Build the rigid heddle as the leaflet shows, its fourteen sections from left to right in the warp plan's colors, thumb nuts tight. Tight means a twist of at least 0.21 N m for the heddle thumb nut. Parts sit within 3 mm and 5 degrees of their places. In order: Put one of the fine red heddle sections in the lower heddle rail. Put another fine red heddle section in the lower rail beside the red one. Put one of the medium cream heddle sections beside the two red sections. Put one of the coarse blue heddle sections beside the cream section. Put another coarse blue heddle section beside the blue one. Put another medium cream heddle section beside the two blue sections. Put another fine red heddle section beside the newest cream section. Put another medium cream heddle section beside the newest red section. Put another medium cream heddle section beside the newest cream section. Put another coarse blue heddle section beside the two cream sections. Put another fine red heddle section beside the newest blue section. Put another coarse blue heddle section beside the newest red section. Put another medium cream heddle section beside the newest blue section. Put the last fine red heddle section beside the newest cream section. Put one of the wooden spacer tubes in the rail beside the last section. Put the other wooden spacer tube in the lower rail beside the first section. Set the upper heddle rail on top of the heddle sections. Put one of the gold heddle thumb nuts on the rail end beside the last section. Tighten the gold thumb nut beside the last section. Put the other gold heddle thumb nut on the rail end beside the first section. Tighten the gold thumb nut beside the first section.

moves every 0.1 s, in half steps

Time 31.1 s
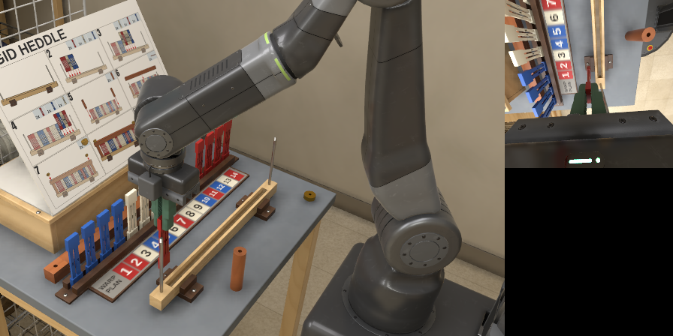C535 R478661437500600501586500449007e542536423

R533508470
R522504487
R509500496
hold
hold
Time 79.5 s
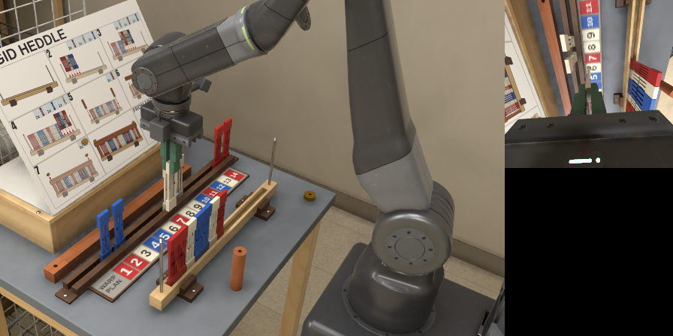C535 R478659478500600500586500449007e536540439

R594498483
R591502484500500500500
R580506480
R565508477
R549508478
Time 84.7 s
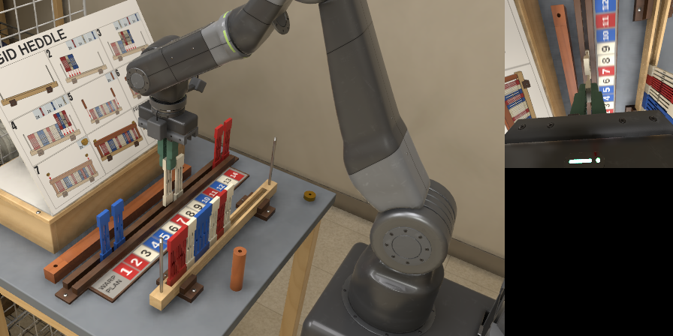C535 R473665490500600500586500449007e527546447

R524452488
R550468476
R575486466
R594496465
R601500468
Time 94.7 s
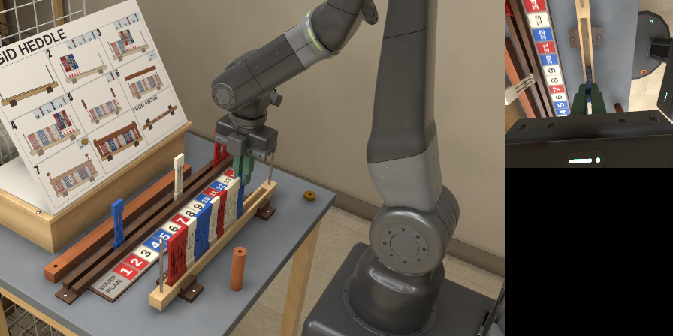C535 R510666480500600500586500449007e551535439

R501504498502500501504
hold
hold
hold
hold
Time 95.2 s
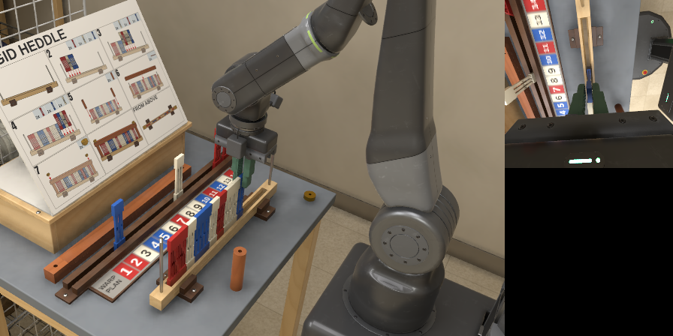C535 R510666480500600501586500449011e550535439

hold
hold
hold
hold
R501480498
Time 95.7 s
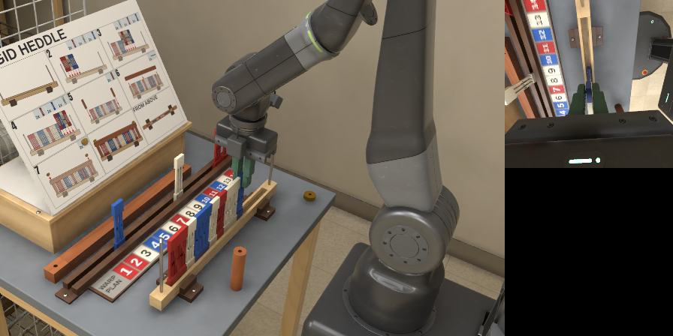C535 R510666480500600501586500449011e550535439

R501460498
R501452498
R499458506497500501511
R491476536
R482492567500500500500
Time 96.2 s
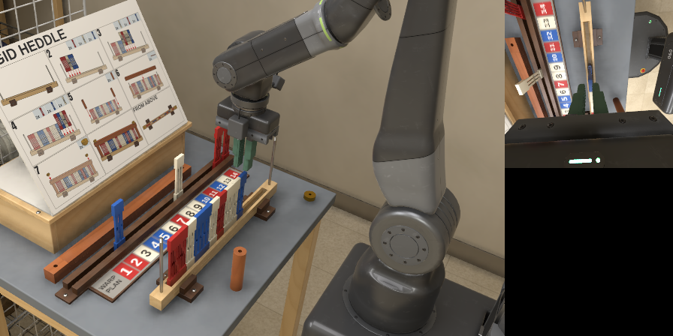C535 R510656483499600500586500449011e556533437

R475504588
R474506599
R475506602
R473506601
R474506599
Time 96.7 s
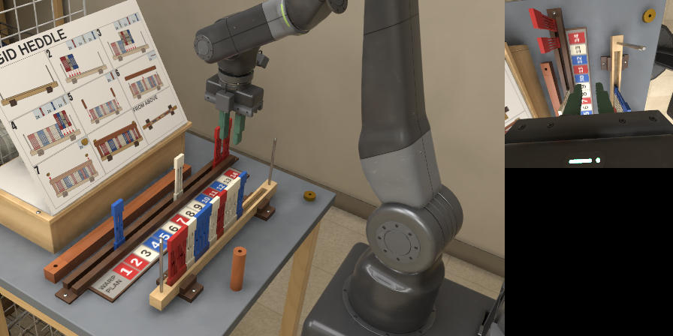C535 R503658509500600500586500449022e545539452

R475506597
R478508588
R482514571
R488530546
R495544520
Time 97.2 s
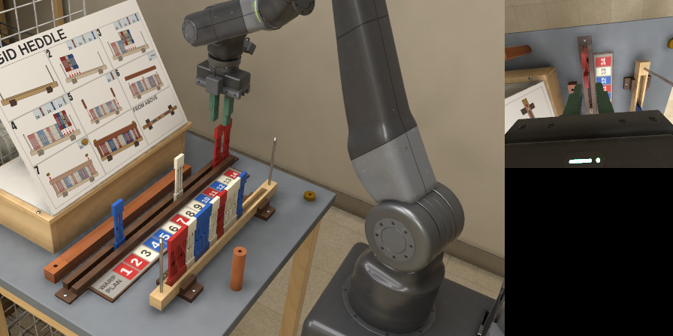C535 R497662530500600500586500449022e536548467

R499546506
R500538500
R502522496
R502506496
R501498498
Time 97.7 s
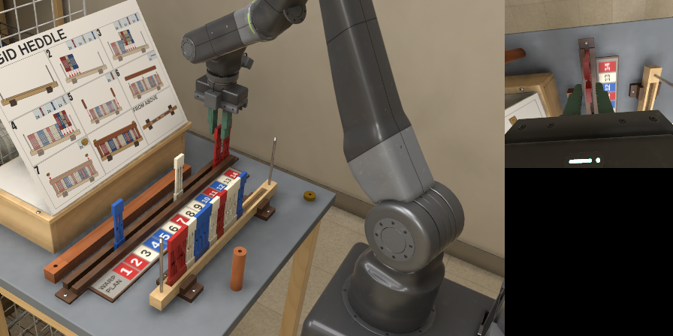C535 R497671531500600500586500449022e533552470

hold
R501498498500500500478
hold
hold
hold
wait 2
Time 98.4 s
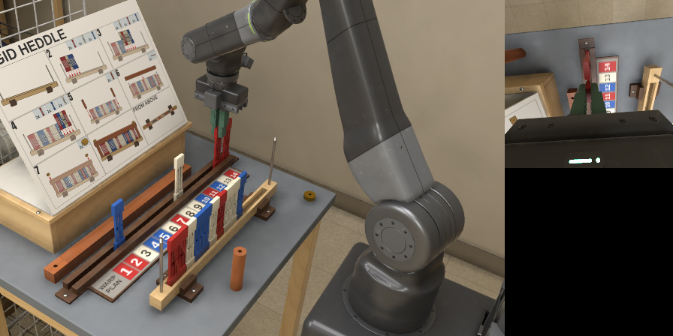C535 R497671531500600500586500449007e533552470

R501496498
R501482498
R501464498
R507450495
R514450489
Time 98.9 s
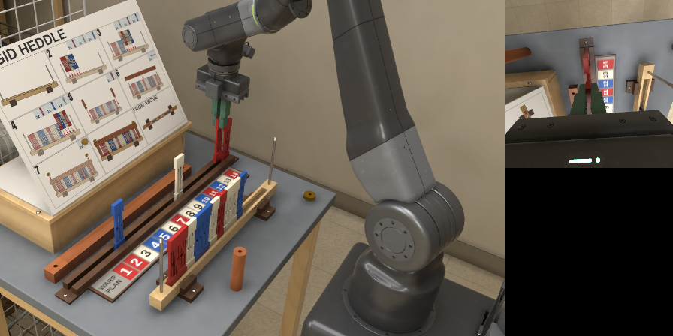C535 R497664531500600500586500449007e535549468

R528464476
R539482459
R534492434
R522496412
R512498401
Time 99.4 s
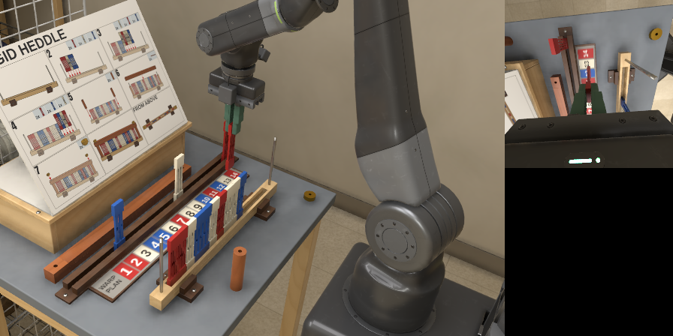C535 R505659515500600500586500449007e543541457

R507498398
R506500400
R510502404
R525504421
R535506439
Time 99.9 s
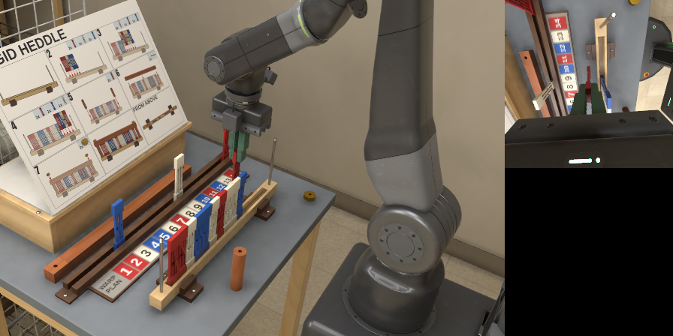C535 R509660491500600500586500449007e550535443

R537508458
R531508473
R518504487
R507502495
hold
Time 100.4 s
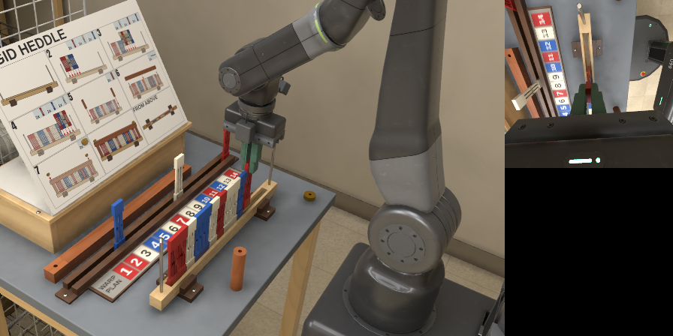C535 R514662486500600500586500449007e554534440

hold
R500504500
R500512500
R501518498
R499518497
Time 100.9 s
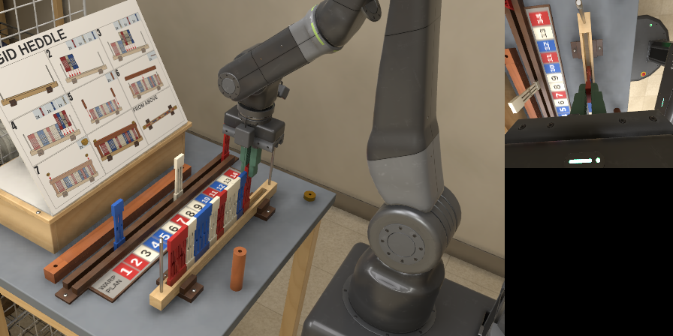C535 R514664486500600500586500449007e552534441

R499514497
R501508498500500500510
R501504498500500500504
hold
hold
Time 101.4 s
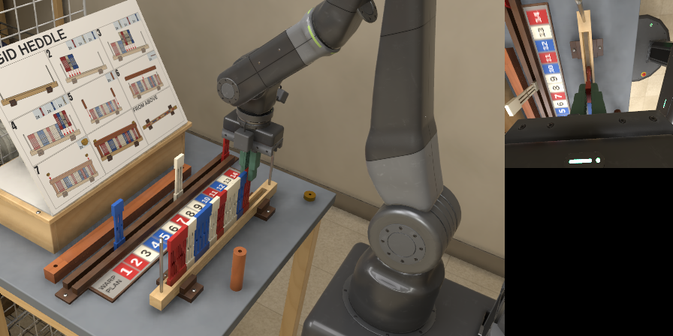C535 R513666486500600500586500449009e551535442

hold
hold
hold
R501480498
R501460498
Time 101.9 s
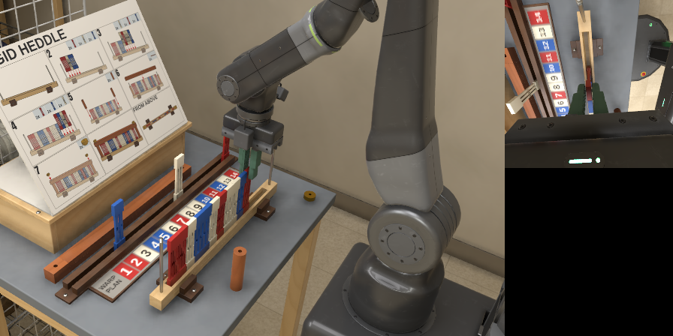C535 R513664486500600500586500449011e552535441

R503452499
R497458496500500500511
R463474484
R430492466
R410502456
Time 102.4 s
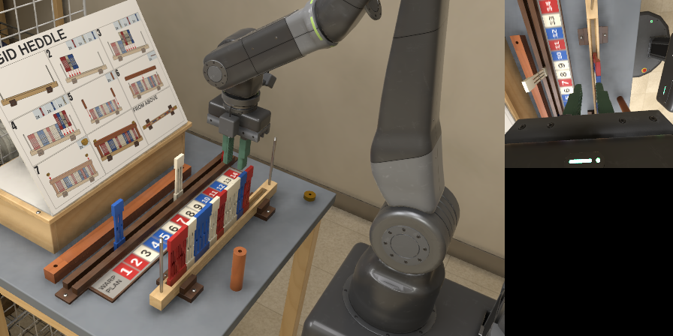C535 R504657481500600500586500449022e555533437

R405506454
R403506453
R403506453
R403504453
R405504454
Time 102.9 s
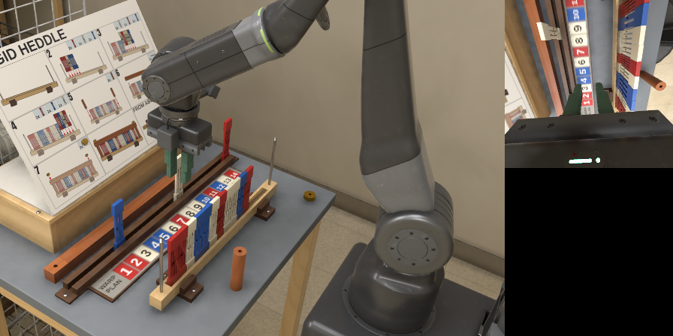C535 R480658470501600500586500449022e540538435

R405504454
R404506456
R415508459
R430512466
R455528477
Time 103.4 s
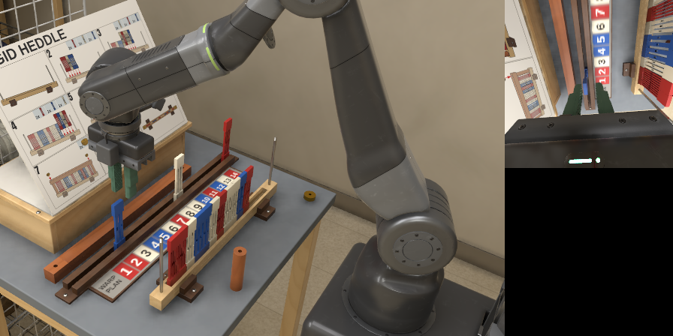C535 R455661458501600500586500449022e524545432

R477544488
R493548496
R500540500
R504522500
R504506500
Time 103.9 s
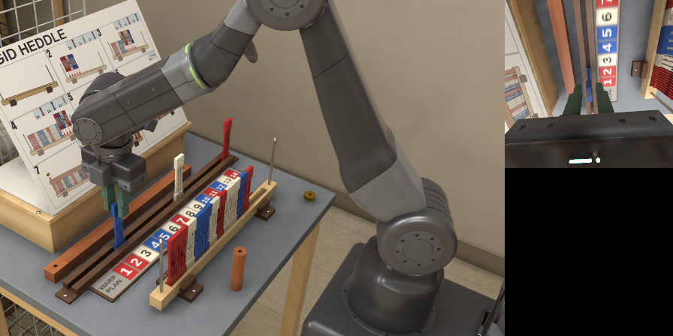C535 R453671457500600500586500449022e517550432

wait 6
R504498502
hold
hold
hold
R502498501500500500478
hold
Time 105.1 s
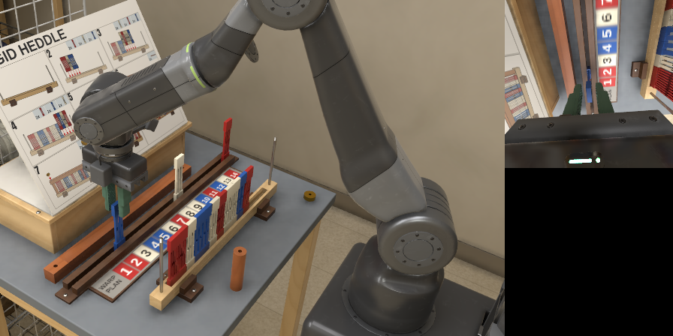C535 R453671458500600500586500449022e517549432

hold
hold
hold
hold
R503488499
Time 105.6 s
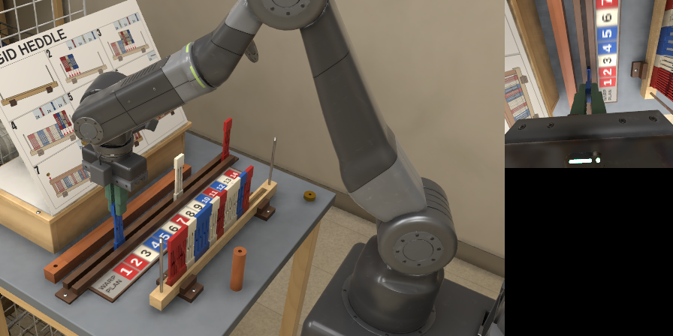C535 R453671458500600500586500449007e517549432

R503468499
R506452496
R515450492
R530458490
R550476490
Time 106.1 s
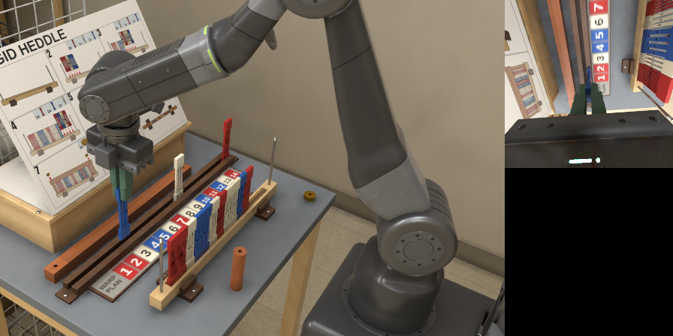C535 R457660456500600500586500449007e524544431

R567490505
R577496534
R582498560
R583498571
R583498576
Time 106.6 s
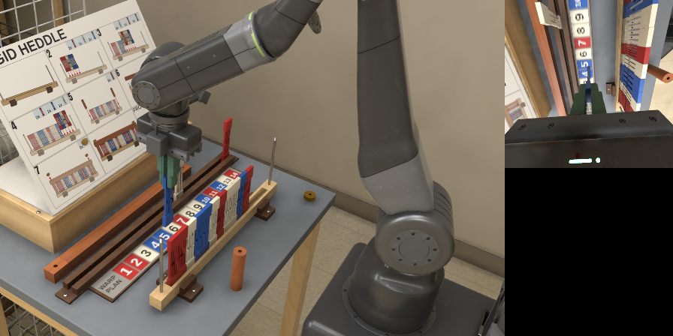C535 R478659468500600499586500449007e537539434

R583498576
R581500575
R581500575
R581498575
R582498573
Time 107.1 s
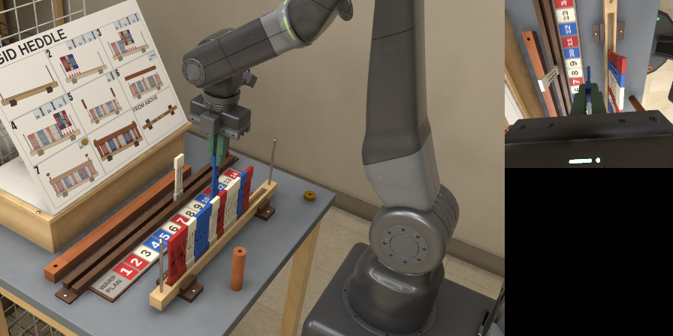C535 R499659488500600499586500449007e546536441

R579502556
R576508527
R566508502
R552508486
R533506483
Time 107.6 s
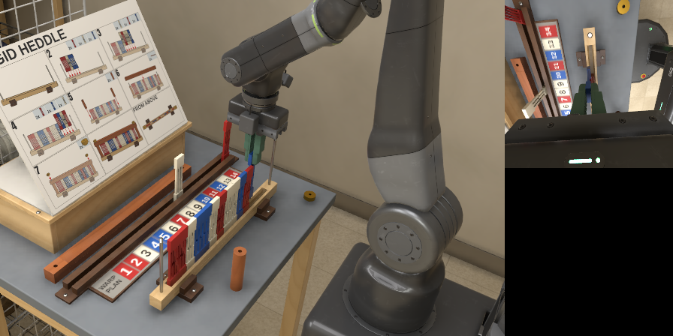C535 R516661492500600500586500449007e554534443

hold
hold
R500500500
hold
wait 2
R499500497
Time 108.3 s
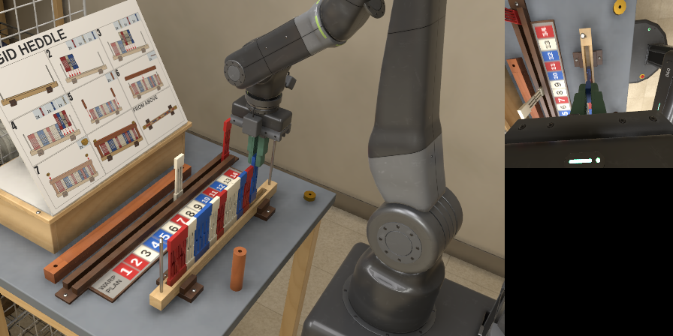C535 R517661492500600500586500449007e555534442

hold
hold
R501500498
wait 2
R501506498
R501512498
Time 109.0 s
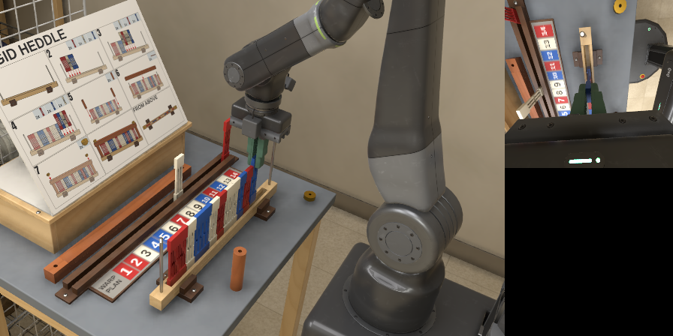C535 R517662491500600500586500449007e554534442

R499518497
R499518497
R499512497
R501508498502500501510
R501504498502500501504
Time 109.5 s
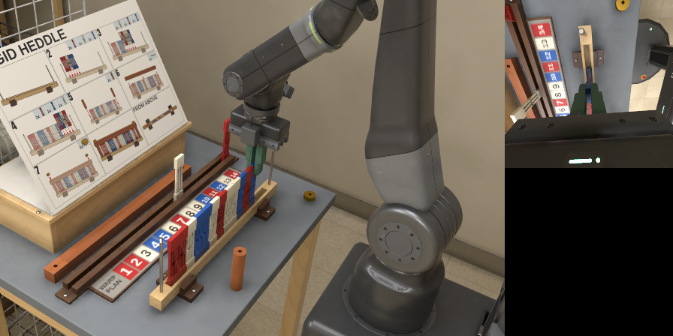C535 R517666491500600500586500449007e551535444

R501502498500500500500
hold
hold
hold
hold
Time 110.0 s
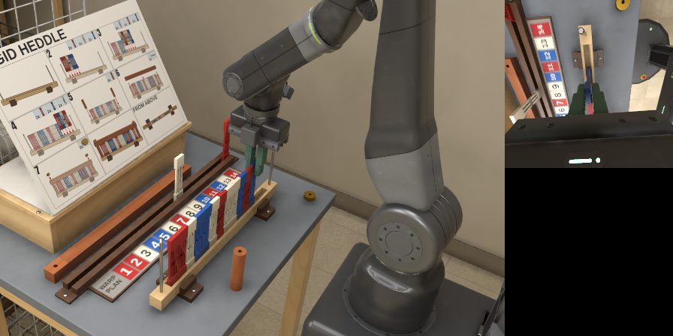C535 R517666491500600500586500449011e551535444

hold
hold
hold
hold
hold
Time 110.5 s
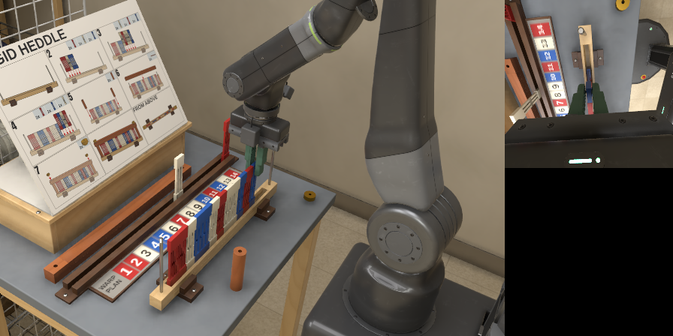C535 R517666491500600500586500449011e551535444

hold
hold
hold
hold
hold
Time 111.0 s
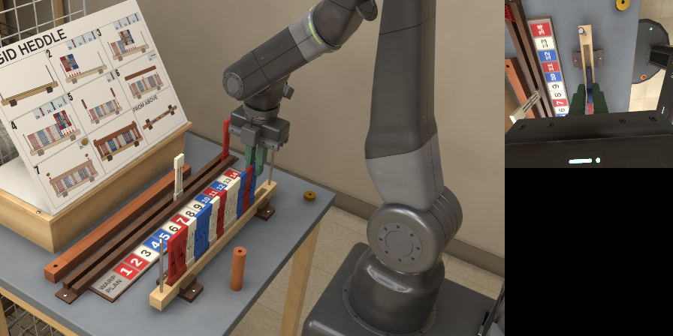C535 R517666491500600500586500449011e551535444

hold
hold
hold
hold
hold
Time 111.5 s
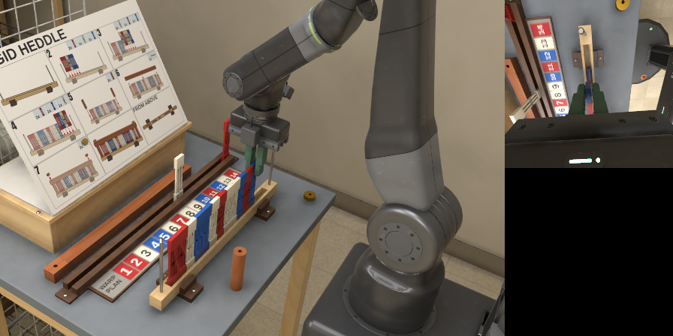C535 R517666491500600500586500449011e551535444

hold
hold
hold
hold
hold
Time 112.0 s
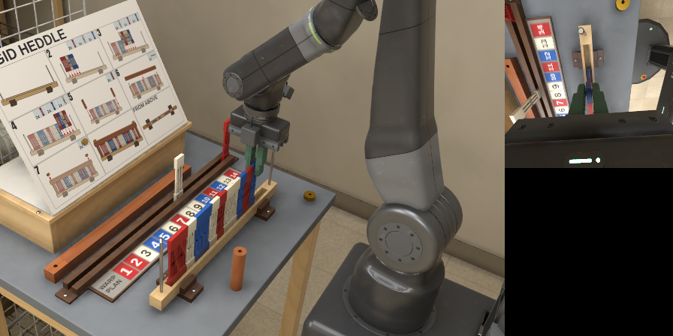C535 R517666491500600500586500449011e551535444

hold
R500480500
R500462500
R503454499
R496458500500500500511
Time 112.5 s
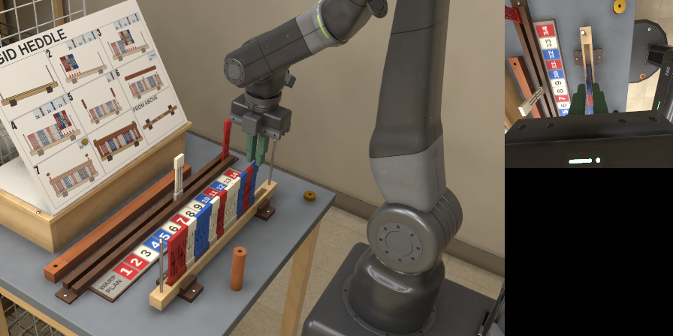C535 R517659491500600500586500449011e556534441

R468474506
R434492511
R411504516
R402508515
R400508516
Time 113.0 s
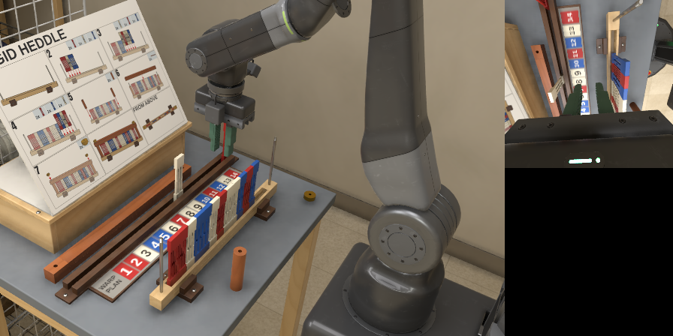C535 R496658495501600500586500449022e546537444

R401508517
R413510516
R429516511
R456532507
R479546503
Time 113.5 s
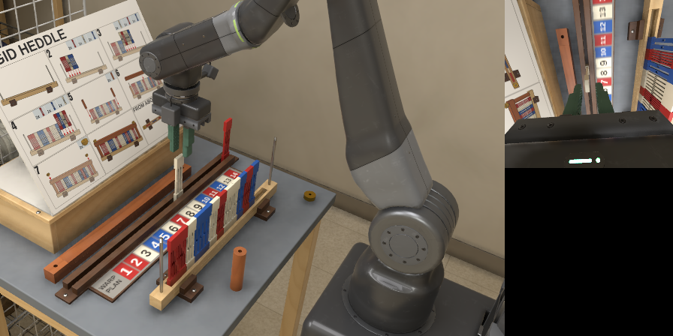C535 R478664498501600500586500449022e531544450

R493546501
R500538500
R503522499
hold
hold
hold
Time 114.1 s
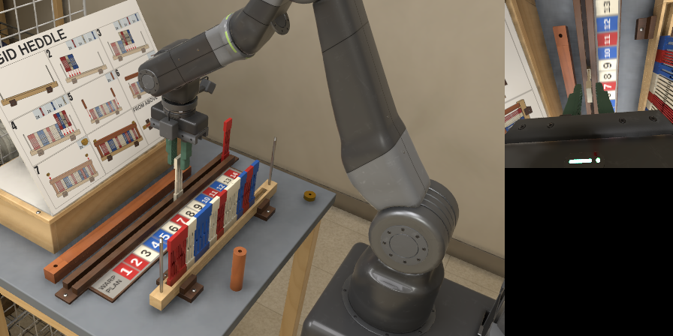C535 R477671498500600500586500449022e526548453

hold
R503498499500500500478
hold
hold
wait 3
R501496498
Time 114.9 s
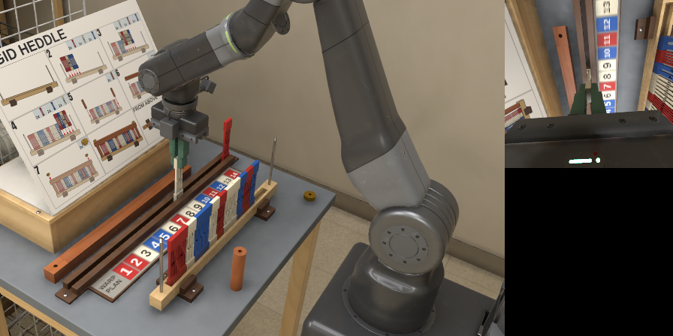C535 R477671498500600500586500449007e526548453

R501480498
R504460497
R510450494
R519452489
R539466484
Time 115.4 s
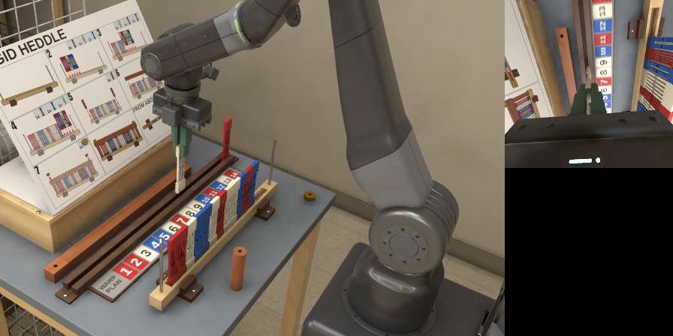C535 R479661497500600500586500449007e532544449

R565482483
R586494499
R599498517
R602500525
R598500523
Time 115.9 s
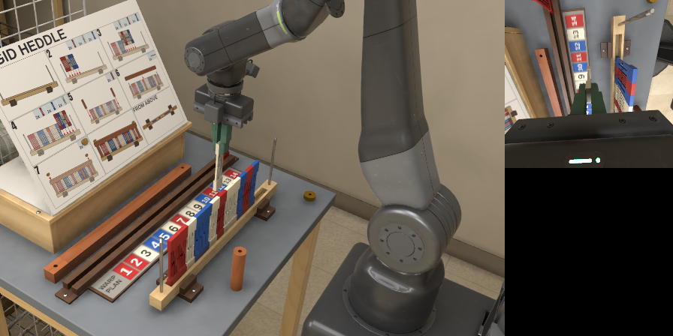C535 R498659498500600500586500449007e545538447

R588504509
R576508492
R559510481
R541508481
R522504487
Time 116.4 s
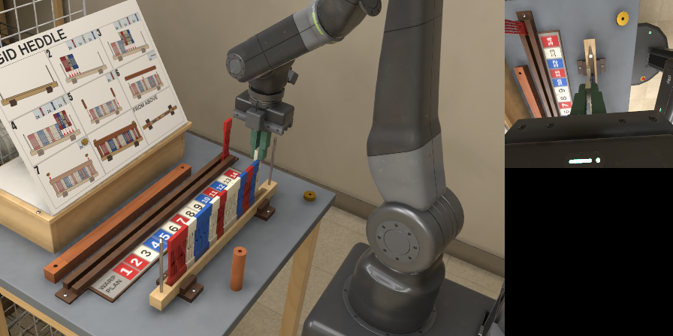C535 R518661498500600500586500449007e554535445

hold
hold
hold
hold
R500506500
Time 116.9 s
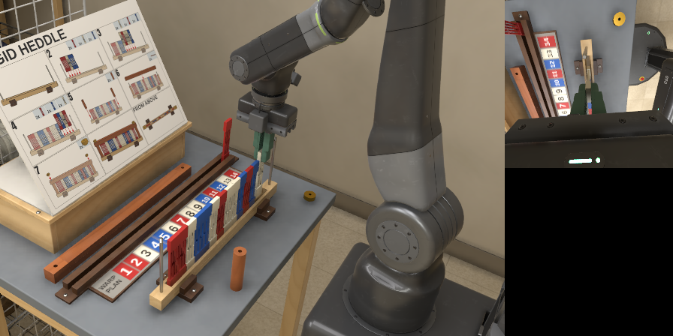C535 R520662497500600500586500449007e555535444

R499512497
R499518497
R499518497
R501514498
R501508498500500500510
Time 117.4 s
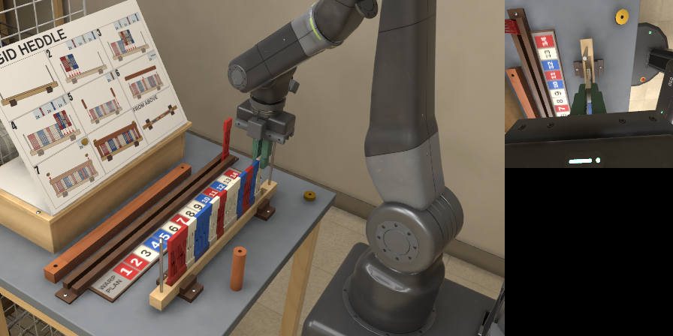C535 R520666496500600500586500449007e552536447

R501504498500500500504
hold
hold
R501500498
hold
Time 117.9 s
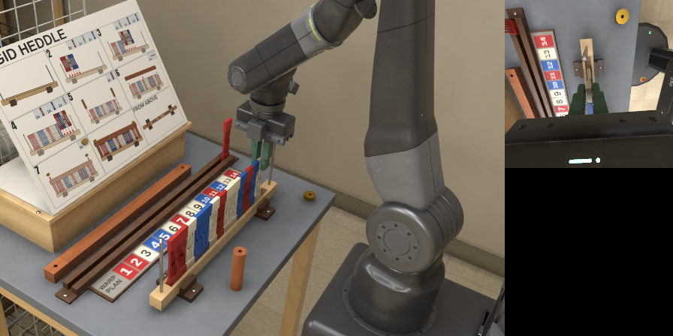C535 R520666496500600500586500449011e551536447

hold
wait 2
R501478498
R501458498
R501450498
R497458505500500500511
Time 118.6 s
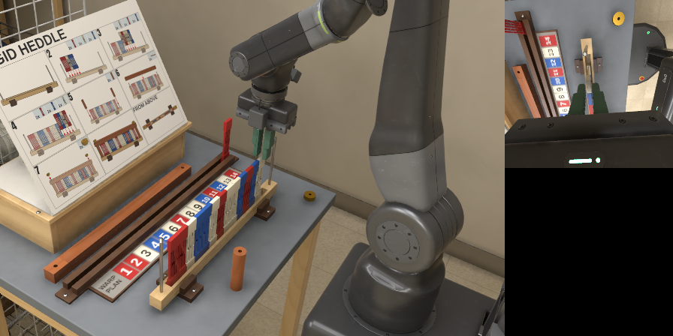C535 R520658496500600500586500449011e556534443

R483476538
R468496576
R459506598
R457508602
R458506600
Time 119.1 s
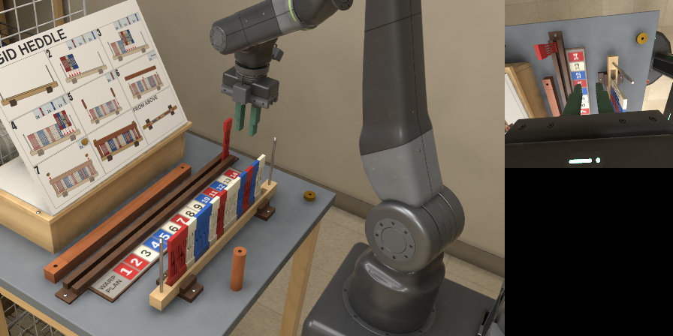C535 R510658518500600500586499449022e548539455

R459508598
R462508593
R466512579
R478528552
R489544526
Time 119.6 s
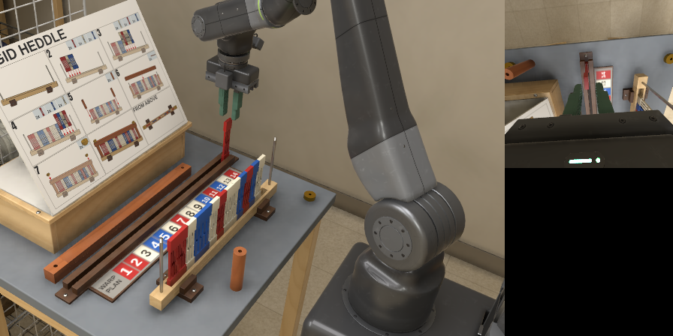C535 R502663538501600499586499449022e538550471

R496548507
R500542500
R501524498
R501508498
hold
hold
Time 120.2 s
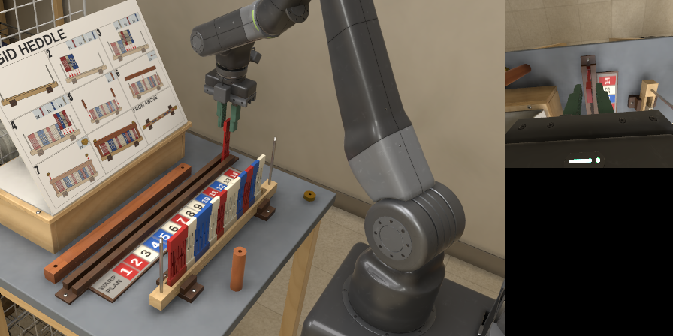C535 R502671539500600500586500449022e534553475

hold
hold
R502496496
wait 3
R499498497500500500478
hold
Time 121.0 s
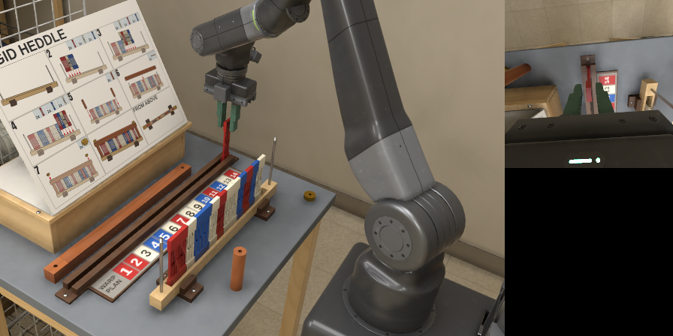C535 R501670539500600500586500449022e534553475

R501498498
hold
hold
hold
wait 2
R501488498
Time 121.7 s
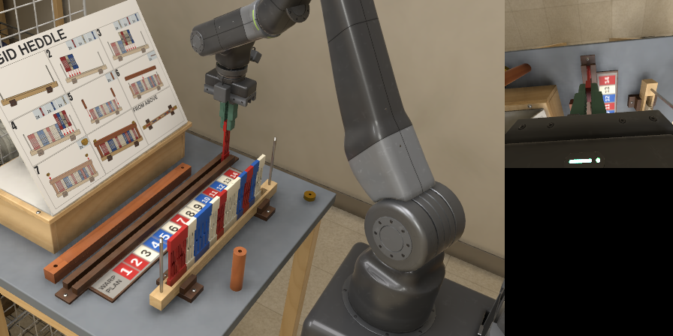C535 R502670539500600500586500449007e534553475

R501470498
R505454496
R512448490
R524456479
R540476462
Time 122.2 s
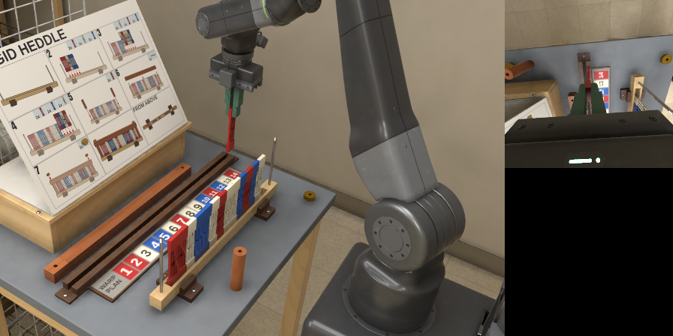C535 R505660536500600500586500449007e539548470

R545490438
R539494414
R530496401500500500500
R527500397
R531504408
